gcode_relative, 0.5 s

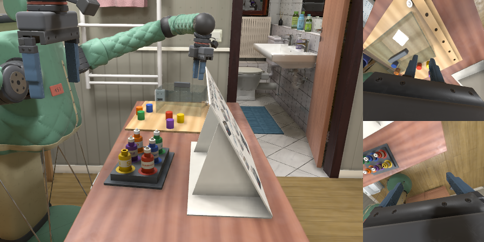R 557 -684 318, 0 0 -100, 0 -100 0, 110. L 696 130 172, -8 -8 -99, 69 -72 0, 29. Camera 882 -1205 453, -18 93 -34, 98 19 1

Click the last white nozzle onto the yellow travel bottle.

T1 G91 G1 X0.1 Y0.1 Z0.0
T2 G91 G1 X20.8 Y91.9 Z-2.7 A0.2 B0.0 C8.1 S29.4
